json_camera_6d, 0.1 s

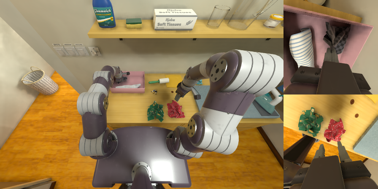R 262 19 657, 0 54 84, 82 -48 31, 44. L -206 -149 963, 0 18 98, 3 -98 18, 4. Base. Head 0 57. Camera 1675, 0 -54 -84
{"right": {"position": [0.262, 0.019, 0.657], "rotation": [-0.573, -0.687, 0.447, 0.819, -0.484, 0.307], "gripper": 0.044}, "left": {"position": [-0.206, -0.149, 0.963], "rotation": [-1.000, -0.031, 0.007, 0.032, -0.983, 0.183], "gripper": 0.004}, "base": [0.000, 0.000, 0.000], "head": [0.001, 1.000]}

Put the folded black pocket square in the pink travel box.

{"right": {"position": [0.262, 0.019, 0.657], "rotation": [-0.573, -0.688, 0.446, 0.819, -0.484, 0.308], "gripper": 0.044}, "left": {"position": [-0.206, -0.135, 0.970], "rotation": [-1.000, 0.002, 0.002, -0.002, -0.975, 0.223], "gripper": 0.005}, "base": [0.000, 0.000, 0.000], "head": [0.001, 1.000]}
